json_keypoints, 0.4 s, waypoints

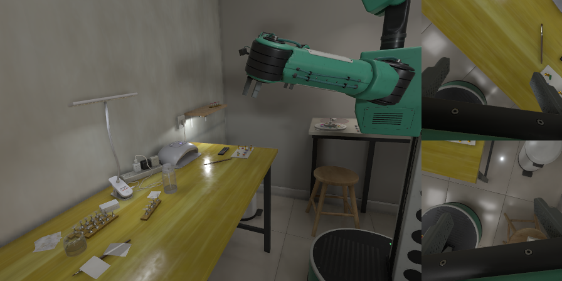R 506 -300 1115, 29 17 -94, 50 -87 -1, 110. L 526 236 1135, 28 25 -93, 67 -74 0, 110. Base. Camera 137 1137 1234, 53 -80 -29, -84 -54 -7
{"right": {"points": [471.2, -320.7, 1228.2, 473.6, -243.6, 1115.7, 538.5, -356.3, 1114.9]}, "left": {"points": [493.1, 205.3, 1246.6, 570.0, 187.5, 1135.3, 482.9, 283.9, 1135.5]}, "base": [0.0, 0.0, 0.000]}

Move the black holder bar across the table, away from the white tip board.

{"right": {"points": [472.0, -319.2, 1228.3, 474.4, -242.2, 1115.7, 539.2, -354.9, 1115.0]}, "left": {"points": [493.9, 206.9, 1246.0, 570.8, 188.9, 1134.7, 483.7, 285.4, 1134.8]}, "base": [67.8, 100.1, -0.025]}
